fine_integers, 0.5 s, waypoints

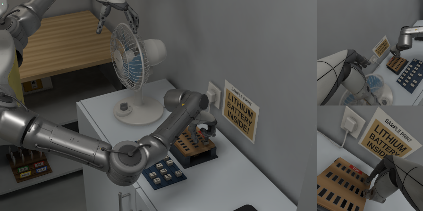R 740 -31 886, 1 1 -100, 96 29 1, 13, tips 15 30 134, 17 73 135, 6 47 80, -11 44 71. L 464 144 1248, 0 0 -100, -100 0 0, 104, tips 9 10 133, 25 -112 135, 6 -113 135, -11 -113 131. Base. Camera 355 -1420 1990, 13 82 -56, 99 -16 1
73954,-3071,88613,18670,25239,166,1342,1523,3016,13382,1669,7261,13508,640,4695,8012,-1071,4374,7066,46432,14392,124812,22204,-22205,-18,10370,877,991,13309,2492,-11246,13485,646,-11256,13531,-1140,-11328,13127,0,0,0

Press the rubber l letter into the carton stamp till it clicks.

73774,-3187,87123,18683,25228,21,1487,1479,2928,13435,1561,7276,13573,654,4734,7943,-1081,4328,7069,46432,14420,124801,22210,-22207,-38,10370,877,991,13309,2492,-11246,13485,646,-11255,13532,-1140,-11328,13128,8,1,0
